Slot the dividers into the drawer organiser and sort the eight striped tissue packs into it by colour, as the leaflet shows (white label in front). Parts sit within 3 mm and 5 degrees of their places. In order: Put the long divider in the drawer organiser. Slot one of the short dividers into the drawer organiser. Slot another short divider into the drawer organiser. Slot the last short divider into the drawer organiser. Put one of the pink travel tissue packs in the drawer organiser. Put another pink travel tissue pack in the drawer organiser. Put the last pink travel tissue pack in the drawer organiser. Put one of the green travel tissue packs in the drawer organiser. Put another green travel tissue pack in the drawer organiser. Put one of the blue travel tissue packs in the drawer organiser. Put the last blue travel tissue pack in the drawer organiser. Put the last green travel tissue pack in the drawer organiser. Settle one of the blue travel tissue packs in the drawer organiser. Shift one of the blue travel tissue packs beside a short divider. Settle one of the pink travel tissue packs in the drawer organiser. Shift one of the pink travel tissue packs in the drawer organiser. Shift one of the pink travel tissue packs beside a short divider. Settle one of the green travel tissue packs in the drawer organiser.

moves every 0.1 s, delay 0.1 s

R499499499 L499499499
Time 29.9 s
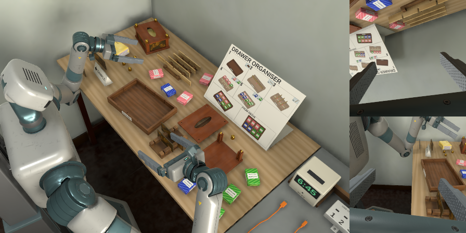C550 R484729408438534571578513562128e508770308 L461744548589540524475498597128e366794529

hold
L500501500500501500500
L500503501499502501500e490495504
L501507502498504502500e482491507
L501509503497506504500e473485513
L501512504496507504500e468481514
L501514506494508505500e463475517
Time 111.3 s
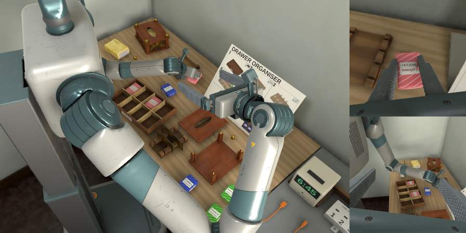C550 R518657414450534580587513548128e525699312 L523784552546571554582489445040e405743520

L436489474500506505500e442488503
L435491474500506505500e442486503
L435494474500506505500e441483502
L434496474500506505500e441479501
L434499473499505505500e441476499
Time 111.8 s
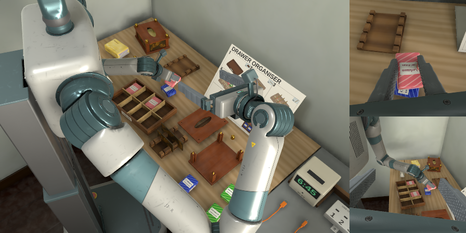C550 R519657414450534580587513548128e525699312 L499780542546573550578494438040e384739522

L435502474499505505500e442473498
L438507475500505505500e444472496
L446511478500505504500e452473496
L457514483500504503500
L472512489500503502500
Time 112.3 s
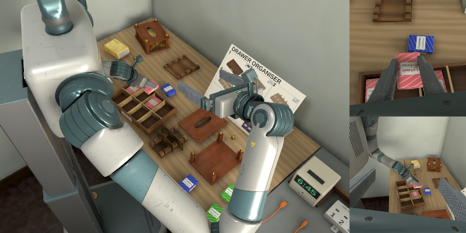C550 R518657414450534580587513548128e525699312 L470782530545577546572499431040e356725520

hold
hold
L499500499
hold
hold
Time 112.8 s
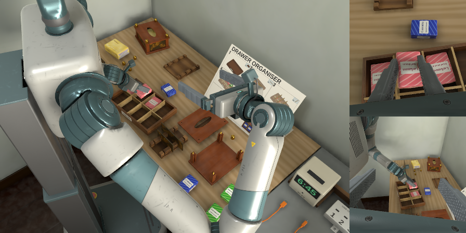C550 R519657414450534580587513548128e525699312 L465785529544578545571500430040e353723520

L500502500495500504500
L501506501490500509500
L502511503487500512500
L502516503487500513500
L501516502489500510500
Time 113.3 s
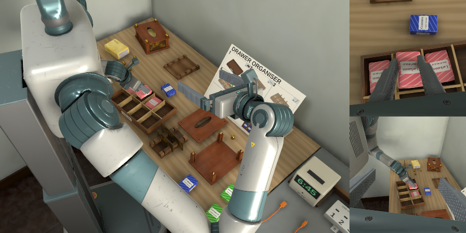C550 R518657414450534580587513548128e525699312 L465786529538584538571500430040e358724525

L500512501492500507500
L499506500495500504500
hold
hold
hold
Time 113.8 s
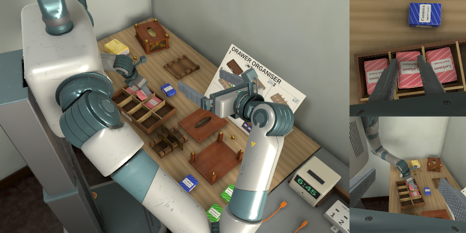C550 R518657414450534580587513548128e525699312 L466791529528592528571499430040e364725530

hold
hold
L499500500500500500514
hold
hold
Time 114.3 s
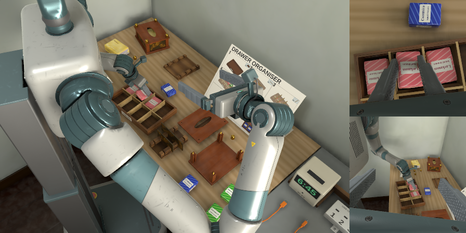C550 R519657414450534580587513548128e525699312 L466791529528592528571500430054e364725530

hold
L499498500
L500490498
L502480496501500499506
L510470486502499498500e512510496
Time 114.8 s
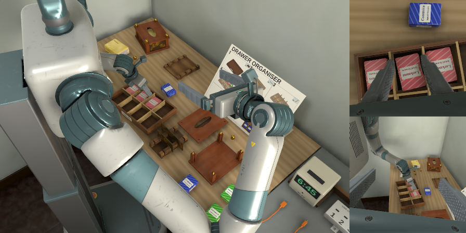C550 R519657414450534580587513548128e525699312 L466790529528592528571500430054e364725530

L518465475504499497507
L526464464505498496500
L530466458506498495505
L533470454506498495500
L535474453506499495500
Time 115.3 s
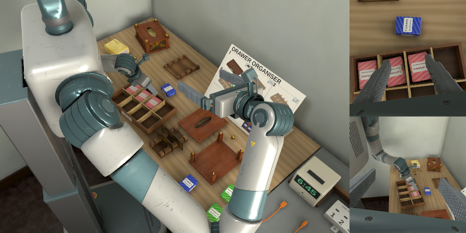C550 R519657414450534580587513548128e526699312 L475776516533588534572500431069e377737518

L535481452505499495500e547529455
L533489455505499495500e542523458
L527499463504499496500e530516467
L519506474503499497500
L510507486502500498500
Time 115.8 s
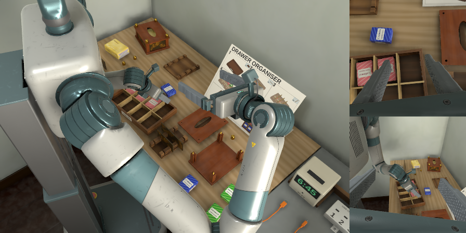C550 R519658414450534580587513548128e525699312 L489770497537583541574501432069e393747501

hold
hold
hold
hold
hold
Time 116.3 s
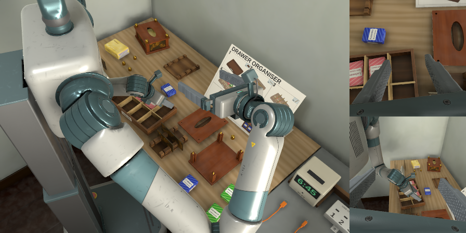C550 R519657414450534580587513548128e525699312 L491772495539582543574500432069e393747500

hold
hold
L498500501
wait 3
L499499501
B500495500
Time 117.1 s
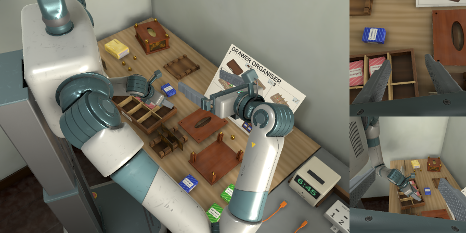C550 R519657414450534580587513548128e525699312 L491772495539582542574500432069e393747500

B499486500
B498475500
B498465499
B498455499
B497447498
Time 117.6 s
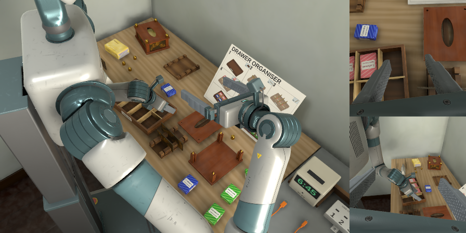C550 R522657401451534580587513548128e529699298 L494772482539582542573500432069e397747486

B497441499
B497437499
B496434499
B496433498
B496433498
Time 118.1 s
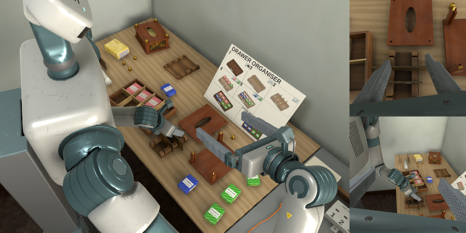C550 R531657368451534580587513547128e537699266 L503772449539582542573500432069e406747455

B497435498
L499500501 B496438499
B497444499
B497451499
B498460499
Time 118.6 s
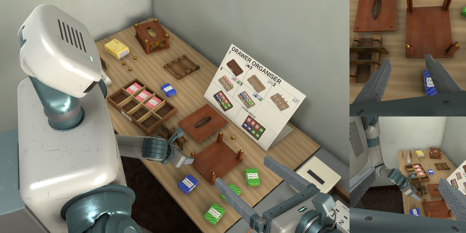C550 R538658337451534581587513547128e544699236 L512772419539582542573501431069e414747425

B498469499
B499479499
B500489500
hold
hold
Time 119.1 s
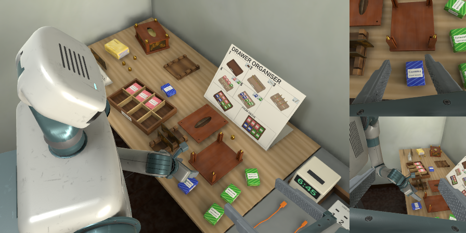C550 R541657328451534581587513547128e546699226 L514772409539582542573501431069e416747416

hold
hold
hold
L504494492501500499500
L511491485502499498500e511506473
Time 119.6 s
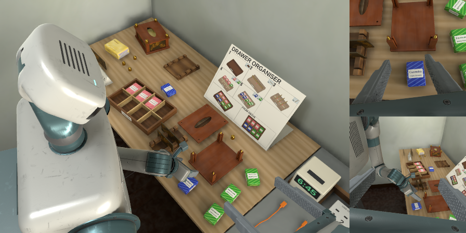C550 R541657328451534581587513547128e546699226 L514771409539582542573500431069e417748416

R498499502 L520494473503499497500e512509444
L526502463504499496500e512507431
L530512455505499496500
L532519453506499495500
L532525455506499495500
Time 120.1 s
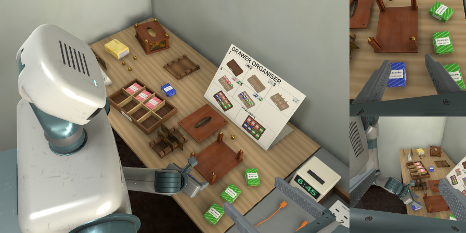C550 R541657328451534581587513547128e546699226 L526773394542577548574501433069e423750392

L530529458505499494500e521500471
L528532461505499494500e521499476
L524533464504499495500e521499479
L519529471503500496500
L513524480502500497500
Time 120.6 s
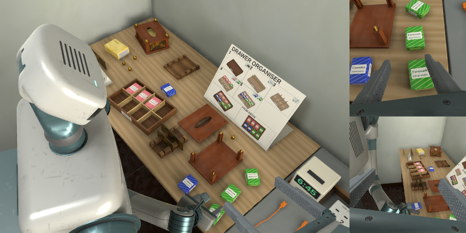C550 R541657329451534581587513547128e546699226 L537785378546570554576501435069e430750382

L506515490
hold
hold
hold
hold
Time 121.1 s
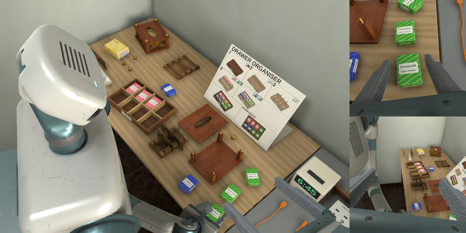C550 R541657329451534581587513547128e546699226 L539790374548568555576500434069e433750379

L502505504500501500500
L504511507500502499500
L504516508
L502516506
L500510503
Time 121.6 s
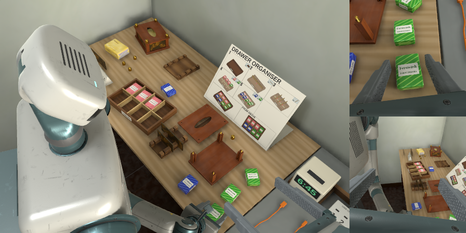C550 R541657328451534581587513547128e546699226 L541794376549568555574500433069e433750381

L499505501
hold
hold
L499499501500500500470
L499499501
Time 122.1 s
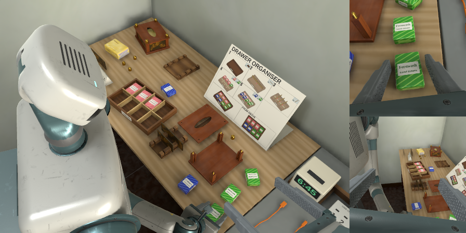C550 R541657328451534581587513547128e546699226 L541796376549568554574500433065e433750381

hold
hold
L499498500
L498489501
L497478504
L494465513499500501500e497501507
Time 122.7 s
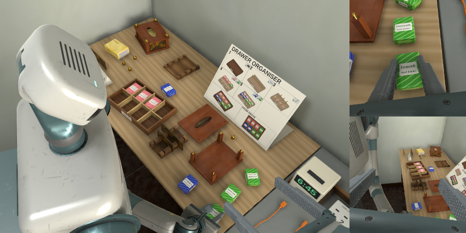C550 R541657328451534581587513547128e546699226 L541796376549568555574500433040e433750381

L490457522e494501514
L486454533499500501500e491502520
L482455541499500501500e488501524
L480460548499500501500e486501529
L478464552499500501500e485500533
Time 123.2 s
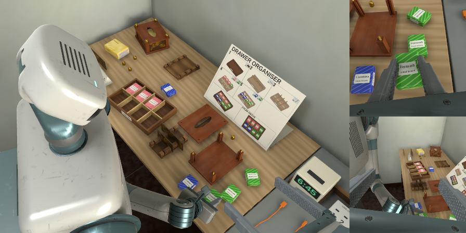C550 R541657329451534581587513547128e546699226 L536777388548570553574500433040e428751390

L477471554e483499537
L476475556499501501500e482498540
L475480559e480496544
L475483560499500501500e478493547
L474487561500500501500e476489549
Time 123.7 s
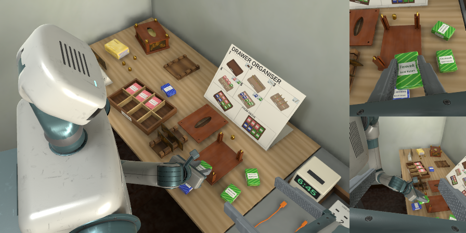C550 R541657328451534581587513547128e546699226 L528766409548572551573499432040e422750404

L474491561499500501500e473485550
L474494561e470482552
L474496561499500501500e468477553
L473499561e466473552
L473501562499500502500e464468551
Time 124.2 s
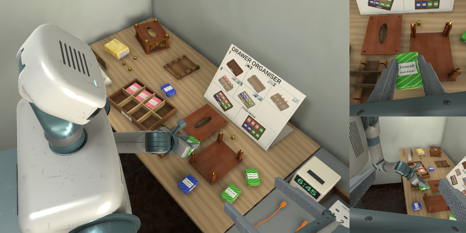C550 R541657329451534581587513547128e546699226 L516762438547573549573499431040e406741431

L473504561e463464549
L474505561e464461546
L474509560499500501500e464459542
L475511560499501501500
L475513560499501501500
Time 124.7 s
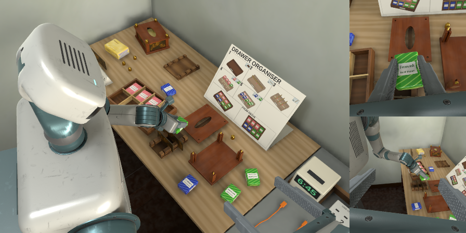C550 R541657329451534581587513547128e546699226 L506765462546575548572500431040e393727448

L475516559499501501500
L475519557499500501500
L476523556499500501500e483467521
L477527552499500501500
L479530547
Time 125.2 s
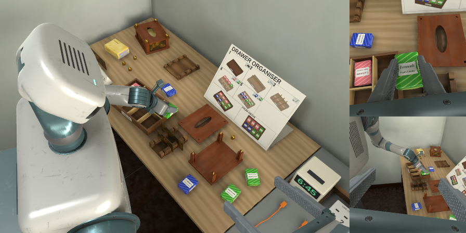C550 R541657329451534581587513547128e546699226 L496774490545577546572499430040e381708461

L483528536499500501500
L488523526
L493513513500500501500
L496506505
hold
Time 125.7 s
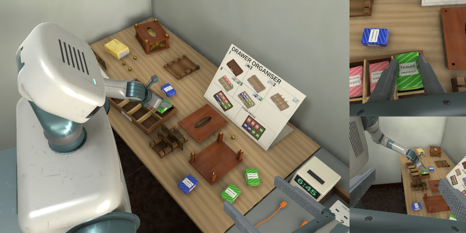C550 R541657329451534581587513547128e546699226 L490784503544578545571499430040e380705463

hold
hold
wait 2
L500499498
hold
hold
